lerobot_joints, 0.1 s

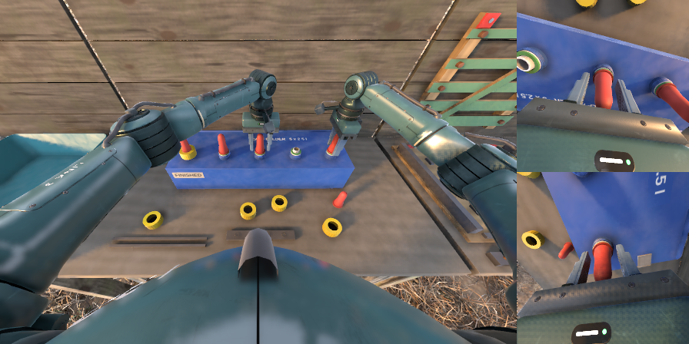R joints 72 34 -62 66 70 -99 117, 580 -266 164, 0 1 -100, 100 1 0, 48. L joints 83 -3 -80 44 77 -92 46, 580 -7 167, 1 1 -100, 0 100 1, 48. Torso joints 429. Base. Head 0 48. Camera 108 0 555, 67 0 -74, 0 -100 0
{"right_j1.pos": 71.9, "right_j2.pos": 33.9, "right_j3.pos": -62.1, "right_j4.pos": 66.4, "right_j5.pos": 69.6, "right_j6.pos": -99.0, "right_j7.pos": 116.5, "right_grip.pos": 44, "left_j1.pos": 82.8, "left_j2.pos": -3.0, "left_j3.pos": -80.0, "left_j4.pos": 44.0, "left_j5.pos": 76.7, "left_j6.pos": -92.2, "left_j7.pos": 46.4, "left_grip.pos": 43, "t1.pos": 428.7, "forward.pos": 0.0, "left.pos": 0.0, "turn_left.pos": 0.0, "pan.pos": -0.1, "tilt.pos": 47.9}

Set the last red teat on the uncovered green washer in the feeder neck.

{"right_j1.pos": 72.4, "right_j2.pos": 34.0, "right_j3.pos": -61.9, "right_j4.pos": 66.8, "right_j5.pos": 69.8, "right_j6.pos": -99.6, "right_j7.pos": 116.7, "right_grip.pos": 44, "left_j1.pos": 82.9, "left_j2.pos": -3.0, "left_j3.pos": -79.9, "left_j4.pos": 44.1, "left_j5.pos": 76.7, "left_j6.pos": -92.3, "left_j7.pos": 46.4, "left_grip.pos": 43, "t1.pos": 428.8, "forward.pos": 0.0, "left.pos": 0.0, "turn_left.pos": 0.0, "pan.pos": 0.0, "tilt.pos": 47.7}
